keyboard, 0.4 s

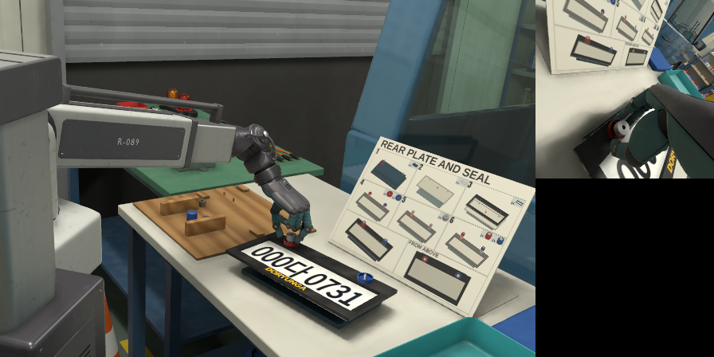R 95 566 1220, -1 100 -1, 92 1 -39, 32, tips 15 25 122, 24 72 123, 6 71 123, -9 30 75, -18 31 66. Base. Camera 1444, 3 34 94, 100 -8 0

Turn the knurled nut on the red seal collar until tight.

> s3 q47 x1 index 0 -1 0 ring 0 1 3 little 0 0 1
